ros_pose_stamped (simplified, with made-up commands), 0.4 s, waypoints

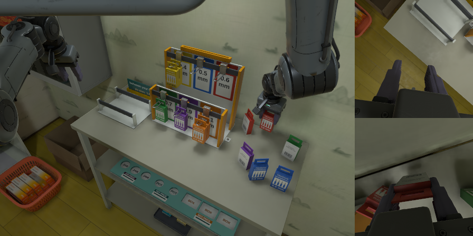R 415 -466 97, 21 -18 -96, -63 -78 1, 51. L 366 270 322, 34 0 -94, 0 -100 0, 40. Base. Camera -356 -109 753, 76 2 -65, 2 -100 -1
right_pose: {position: {x: 0.4153, y: -0.4662, z: 0.0970}, orientation: {x: 0.934, y: -0.329, z: 0.132, w: 0.052}}
right_gripper: {position: 0.0512}
left_pose: {position: {x: 0.3662, y: 0.2701, z: 0.3218}, orientation: {x: 0.985, y: 0.000, z: 0.174, w: 0.001}}
left_gripper: {position: 0.0401}
base: {forward: 0.0000, left: 0.0000, turn_left: 0.000}

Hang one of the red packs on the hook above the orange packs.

right_pose: {position: {x: 0.3566, y: -0.3815, z: 0.2152}, orientation: {x: 0.940, y: -0.307, z: 0.132, w: 0.065}}
right_gripper: {position: 0.0494}
left_pose: {position: {x: 0.3660, y: 0.2708, z: 0.3220}, orientation: {x: 0.985, y: 0.000, z: 0.174, w: 0.001}}
base: {forward: 0.0001, left: 0.0001, turn_left: 0.000}
